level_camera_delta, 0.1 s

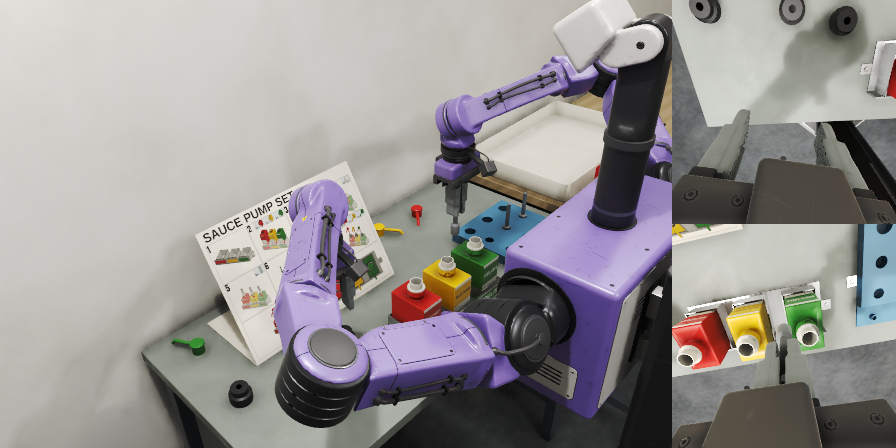R 211 701 1121, 1 100 1, 73 -1 68, 9. L -60 705 820, 0 100 0, 87 0 48, 68. Base. Camera 925, -4 54 84, 100 7 0

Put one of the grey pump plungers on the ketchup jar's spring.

R462502449499500501497 L500500500500500500500 B500500500
